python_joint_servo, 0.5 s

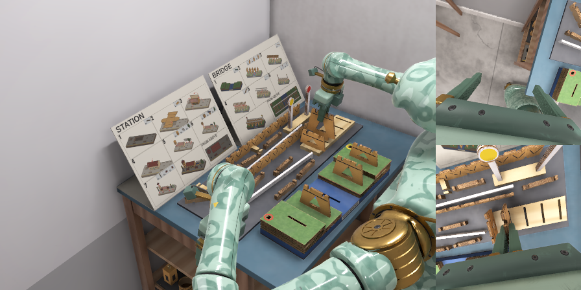R joints 68 52 -48 80 101 -112 55, 588 -408 115, 18 0 -98, 0 -100 0, 5. L joints 73 67 -50 130 125 -126 101, 426 300 204, 20 0 -98, -1 -100 0, 110. Torso joints 271. Base. Camera -102 850 1037, 55 -59 -59, -75 -65 -5
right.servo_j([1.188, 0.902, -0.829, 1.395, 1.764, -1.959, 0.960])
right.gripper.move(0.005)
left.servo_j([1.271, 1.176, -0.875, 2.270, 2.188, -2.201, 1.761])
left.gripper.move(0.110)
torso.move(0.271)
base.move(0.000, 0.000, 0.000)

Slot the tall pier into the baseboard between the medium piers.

right.servo_j([1.385, 0.964, -0.964, 1.701, 2.033, -2.231, 1.406])
right.gripper.move(0.000)
